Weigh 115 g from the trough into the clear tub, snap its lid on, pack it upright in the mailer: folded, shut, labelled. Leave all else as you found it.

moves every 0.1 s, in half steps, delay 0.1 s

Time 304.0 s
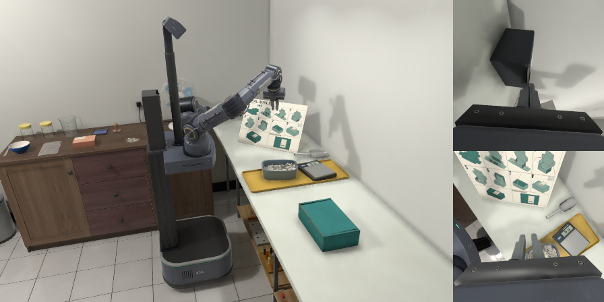C525 R555653703511594532595500468012e498621630 L566715867587508452508400496000e449705851

L498500498502500500500
hold
hold
L498480498
L498460500
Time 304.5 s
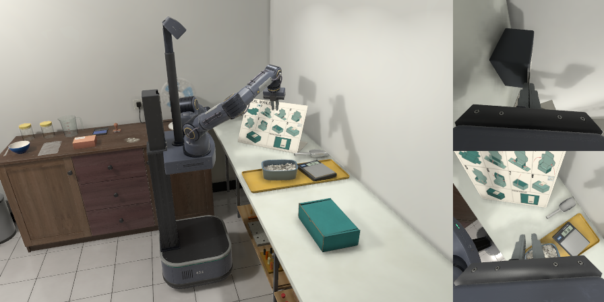C525 R555653703511594532595500468012e498621630 L566715867587508452507400497000e450705851

L494446501
L489444504e487482512
L478444508e483484513
L468440516
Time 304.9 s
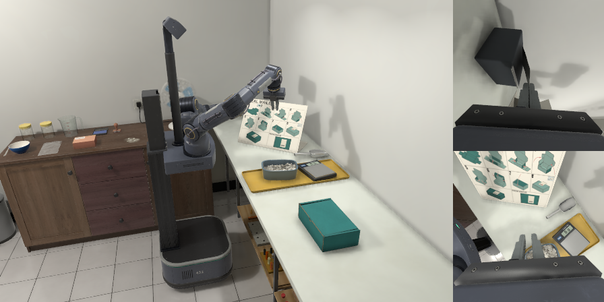C525 R556653703511594532595500468012e498621630 L565707867587509452508400496000e447701854

L462434519
L462426519
L469416514
L476406509e486458518
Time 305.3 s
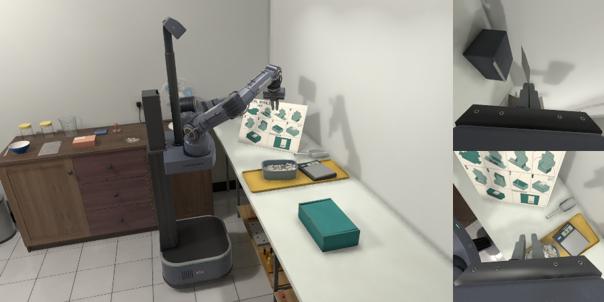C525 R555653703511594532595500468012e498621630 L559694871587509452508400496000e441695858

L480400506
L482398507
L482396509
L482394507e500444510
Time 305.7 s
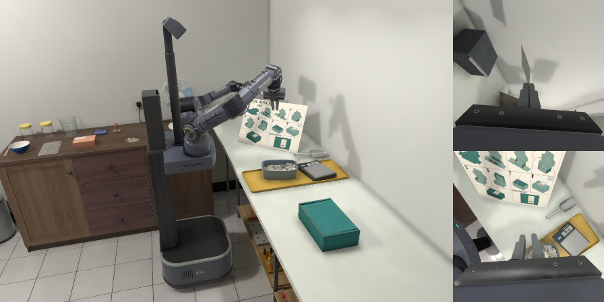C525 R555653703511594532595500468012e498621630 L554672874587509452508400496000e437685862

L482396507e505448507
L482396507
L482394507
L482398507
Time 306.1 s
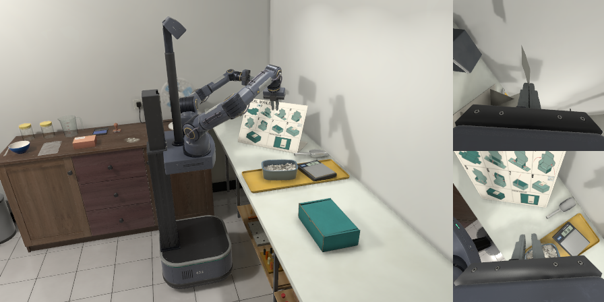C525 R556653703511594532595500468012e498621630 L550650876587509452508400496000e437673864

L487434502
hold
hold
hold
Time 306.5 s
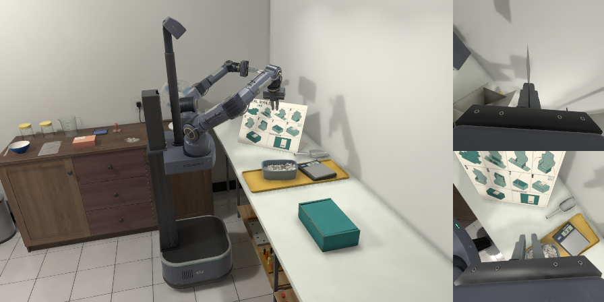C525 R555653703511594532595500468012e498621630 L548637877587509452508400496000e438663864

L498498498
hold
hold
hold
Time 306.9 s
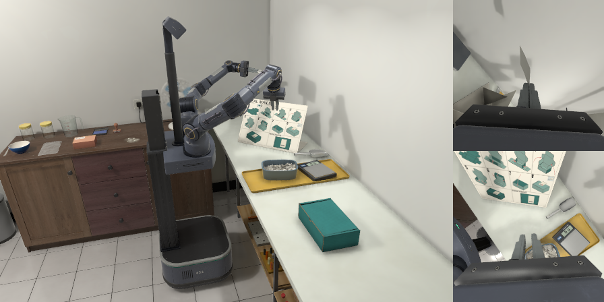C525 R555653703511594532595500468012e498621630 L548637877587509452508400496000e438664864

hold
B500499500
B499495501
B497489502
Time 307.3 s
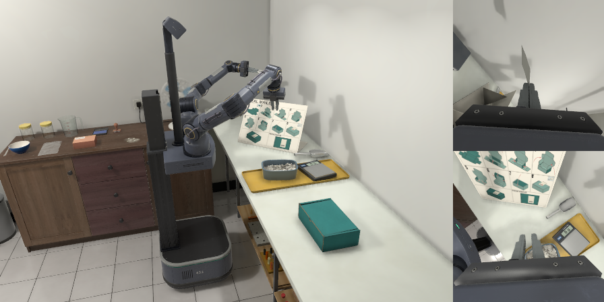C525 R555653703511594532595500468012e498621630 L548637877587509452508400496000e438664864

B496483503
B495478504
B494473506
B492467507
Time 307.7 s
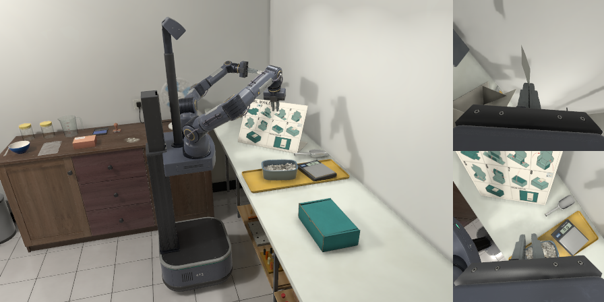C525 R555653698511594532595500469012e498621624 L547637871588509453508400496000e437663857

B491462507
B489457508
B489453509
B488448510
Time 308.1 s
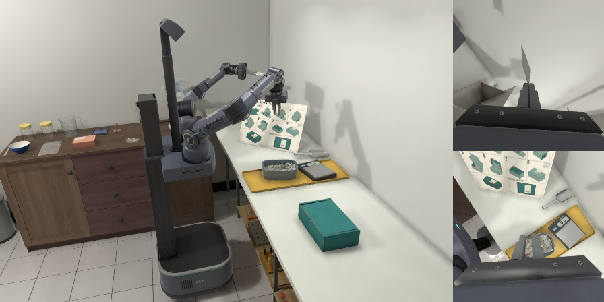C525 R556653685510594532596500471012e500621610 L543637858589509455508400496000e433664842

B487445511
B486441512
B486437512
B485433513
